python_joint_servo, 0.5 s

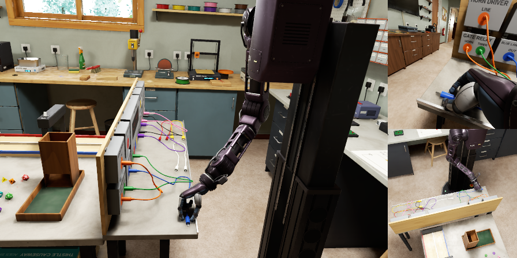R joints -10 6 -47 74 -57 -20 107, 289 85 11, 11 52 -85, 99 -7 9, 8, tips 16 26 104, 13 56 105, 5 37 62, -8 34 55, -18 32 50. Torso joints 871. Base. Camera 360 808 611, -9 -92 -38, -100 8 6
arm.servo_j([-0.181, 0.111, -0.824, 1.285, -0.989, -0.354, 1.863])
arm.gripper.move(0.008)
arm.move_thumb(0.016, 0.026, 0.104)
arm.move_index(0.013, 0.056, 0.105)
arm.move_middle(0.005, 0.037, 0.062)
arm.move_ring(-0.008, 0.034, 0.055)
arm.move_little(-0.018, 0.032, 0.050)
torso.move(0.871)
base.move(0.000, 0.000, 0.000)

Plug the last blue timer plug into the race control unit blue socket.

arm.servo_j([-0.181, 0.088, -0.800, 1.244, -1.042, -0.330, 1.891])
arm.gripper.move(0.003)
arm.move_thumb(0.012, 0.028, 0.104)
arm.move_index(0.013, 0.052, 0.105)
arm.move_ring(-0.009, 0.034, 0.055)
base.move(0.000, 0.000, 0.001)
